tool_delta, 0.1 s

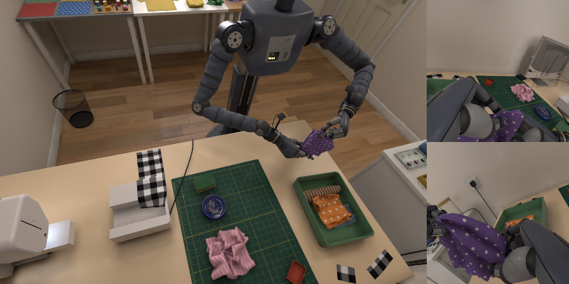R 479 761 536, 92 34 17, 20 -5 -98, 21, tips 15 37 125, 15 101 125, 6 44 75, -10 40 66, -21 39 59. L 512 667 549, -83 51 -21, -15 14 98, 0, tips 13 -40 124, 16 -54 126, 6 -45 62, -10 -43 56, -22 -42 51. Base. Camera 1677, 6 81 58, 100 -8 0

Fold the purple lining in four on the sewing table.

R501500501500500500497t500504500i500501500m500500500r500499500l499500500 Lt503490497i503514495m500500500r500500500l501501501 B500500500
